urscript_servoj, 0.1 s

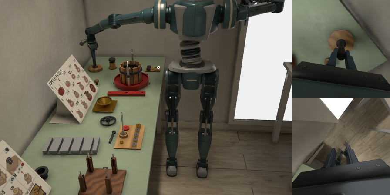R joints 107 73 -102 105 -84 93 68, 422 -378 330, 0 -1 -100, -59 -81 1, 34. L joints 39 79 -73 33 -65 65 68, 257 760 107, 0 0 -100, 86 51 0, 24. Torso joints 497. Base. Camera -1806 66 973, 85 12 -51, 12 -99 -4
servoj([1.8689, 1.2677, -1.7799, 1.8351, -1.4724, 1.6253, 1.1867]) # right
rq_move(176) # right
servoj([0.6880, 1.3751, -1.2816, 0.5733, -1.1398, 1.1344, 1.1796]) # left
rq_move(200) # left
set_torso([0.497])
set_base([0.000, 0.000, 0.0000])

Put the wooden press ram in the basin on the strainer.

servoj([1.8687, 1.2722, -1.7801, 1.8359, -1.4728, 1.6242, 1.1832]) # right
servoj([0.7135, 1.4501, -1.2766, 0.6783, -1.1708, 1.1548, 1.2175]) # left
rq_move(255) # left
